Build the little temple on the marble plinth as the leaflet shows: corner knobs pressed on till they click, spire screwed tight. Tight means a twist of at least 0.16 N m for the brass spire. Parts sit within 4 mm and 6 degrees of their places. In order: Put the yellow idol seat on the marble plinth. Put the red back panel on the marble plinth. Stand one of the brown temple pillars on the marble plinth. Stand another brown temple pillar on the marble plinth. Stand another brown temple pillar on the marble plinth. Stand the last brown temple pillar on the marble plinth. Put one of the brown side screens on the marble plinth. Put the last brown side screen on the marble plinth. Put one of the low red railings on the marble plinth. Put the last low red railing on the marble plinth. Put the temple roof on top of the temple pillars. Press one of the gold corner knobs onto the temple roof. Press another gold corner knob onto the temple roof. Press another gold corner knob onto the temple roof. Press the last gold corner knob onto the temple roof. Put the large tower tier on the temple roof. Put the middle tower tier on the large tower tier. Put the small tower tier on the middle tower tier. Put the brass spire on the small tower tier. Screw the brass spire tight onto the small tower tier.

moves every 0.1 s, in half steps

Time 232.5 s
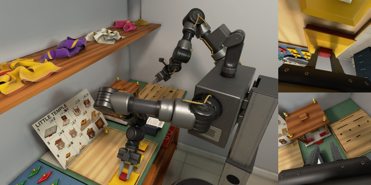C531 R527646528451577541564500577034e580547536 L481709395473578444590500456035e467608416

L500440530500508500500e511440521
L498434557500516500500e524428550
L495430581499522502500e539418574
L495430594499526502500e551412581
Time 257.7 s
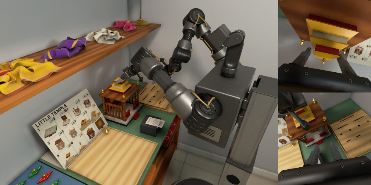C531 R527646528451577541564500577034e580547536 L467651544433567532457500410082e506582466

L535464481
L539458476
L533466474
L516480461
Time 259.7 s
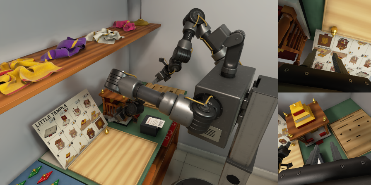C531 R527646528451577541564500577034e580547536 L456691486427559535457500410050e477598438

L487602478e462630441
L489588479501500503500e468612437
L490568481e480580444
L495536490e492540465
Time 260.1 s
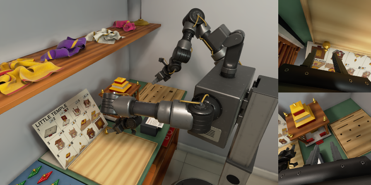C531 R527646528451577541564500577034e580547536 L454707482426558535457500410050e471621427

hold
hold
hold
L500500500
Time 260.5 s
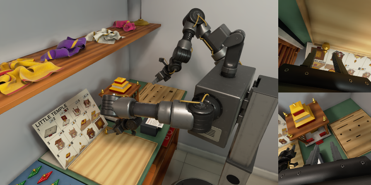C531 R527646528451577541564500577034e580547535 L454709482426557536457500410050e470622425

hold
hold
L483516506e498502493
L465530513500502500500e498502489
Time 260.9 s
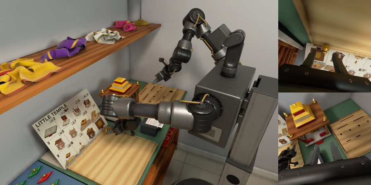C531 R527646528451577541564500577034e580547535 L452711483426557535457500410050e470622424

L456536516e500508489
L460530517e498510493
L476518513e501510496
hold
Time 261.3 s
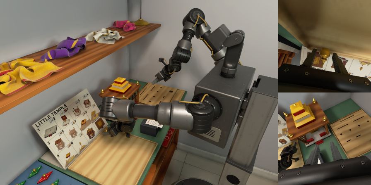C531 R527646528451577541564500577034e580547535 L445716485426557536456500410050e470624423

L499500502
L500498500500500500460
L500500500500500500460
L500500500500500500460e499508491
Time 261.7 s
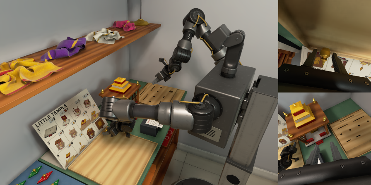C531 R527646528451577541564500577034e580548536 L445716485427558536456500410040e470624423

L500500500500500500460e496508488
L500500500500500500467
hold
hold
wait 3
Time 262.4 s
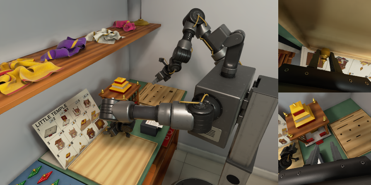C531 R527646528451577541564500577034e580548536 L445716485426557536456500410029e469626421

L502468501e491498473
L501434503e487490459
L499404508
L502392518
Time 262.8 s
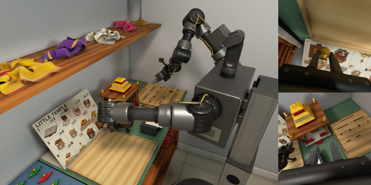C531 R527646528451577541564500577034e580548536 L445705486427558536456500410029e467623415

L501386532
L501392543e507442539
L502394552e512430554
L504396557e519424558
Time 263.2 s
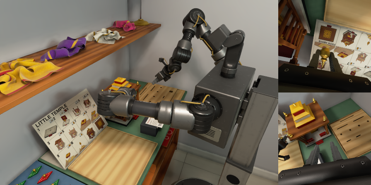C531 R527646528451577541564500577034e580548535 L445683494427558536456500410029e468612420

L509398563e530408564
L512402566e539402568
L517406568e548402567
L523412570e553416564
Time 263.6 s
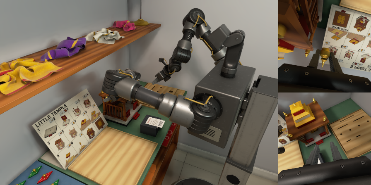C531 R527646528451577541564500577034e580548535 L447663507427558536456500410029e476593433

L532416576e562422568
L540424577502498501500e567434567
L549426580e577436569
L552432579e576450565
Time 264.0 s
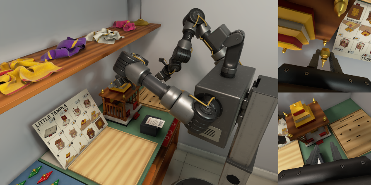C531 R527646528451577541564500577034e580547535 L454649521426557536457500410029e489579447

L549438582
L545450581
L536472575
L526490563
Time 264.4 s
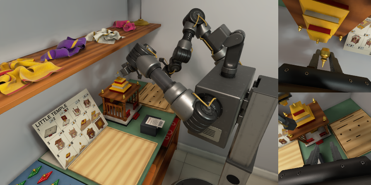C531 R527646528451577541564500577034e580547535 L463637538426557535457500410029e503576460

L514500537
hold
L500500500
hold
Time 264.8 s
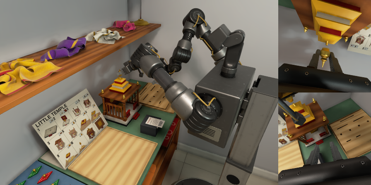C531 R527646528451577541564500577034e580547535 L466637544426557536457500410029e506578464

hold
L502500501
L501504503498500499500
L500514500
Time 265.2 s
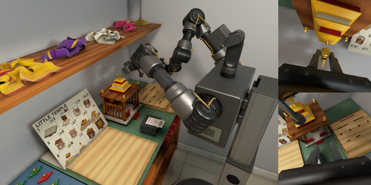C531 R527646528451577541564500577034e580548536 L466638545426557535457500410029e506578464

L501522498
L501524498
L500522500
L500514500
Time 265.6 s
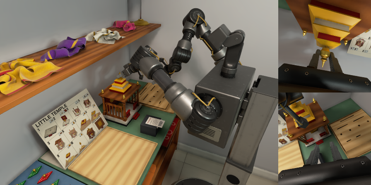C531 R527646528451577541564500577034e580548536 L466642545426557535457500410029e506581465

hold
hold
hold
L502506501501512498500
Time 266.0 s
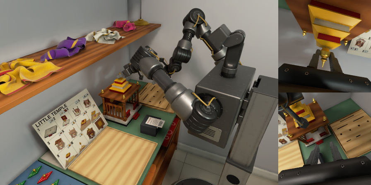C531 R527646528451577541564500577034e580548536 L466642545426557536456500410029e506581465

L501506503501524498500
L501506503499534497500
L502506501499540497500
L502506501500542500500e446486438
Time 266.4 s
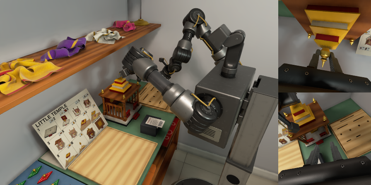C531 R527646528451577541564500577034e580548536 L466642545437557553436500423029e497578455

L503506503498542499500
L504506501498542499500
L504506501498542499500
L502506501498542499500
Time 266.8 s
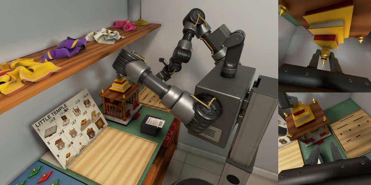C531 R527646528451577541564500577034e580548536 L467642546455557568417500445029e487577443

L504506501498544499500
L504506501498544499500
L504506501498542499500
L503506499498542499500
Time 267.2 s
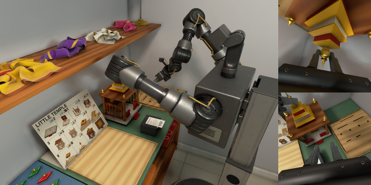C531 R527646528451577541564500577034e580548536 L467642546477557579404500472029e480580433

L503506499498542499500
L504506500498542499500e485516482
L503506499498542499500
L503506499497542501500
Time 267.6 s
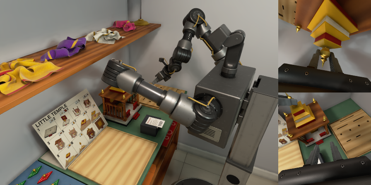C531 R527646528451577541564500577034e580547536 L468642546501557582400500501029e476584429

L503506499499542502500
L503506499500542500500
L503506499498542499500
L503506499499542502500
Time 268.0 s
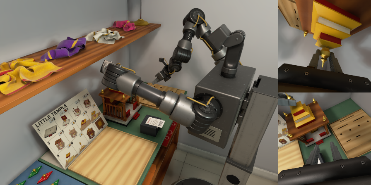C531 R527646528451577541564500577034e580548535 L469642546525557578405500530029e476588431

L503506499499542502500
L503504497499542502500
L503506499500540500500
L501506498500536500500
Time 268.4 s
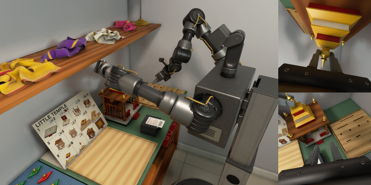C531 R527646528451577541564500577034e580548535 L469642545546557568417500556029e478594439

L502506501499530502500
L500506500499518502500
hold
hold
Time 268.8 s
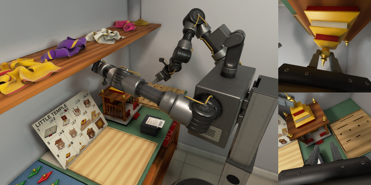C531 R527646528451577541564500577034e580547535 L470642545553557562424500565029e481600446

hold
L500502500497500501514
L499500502498498499500
L497500501500488500500
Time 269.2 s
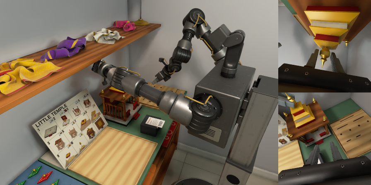C531 R527646528451577541564500577034e580548535 L470642546552558563423501564043e482599446

L497500501500478500500
L499496497499468502500
L498496499499462502500
L498498499502460501500
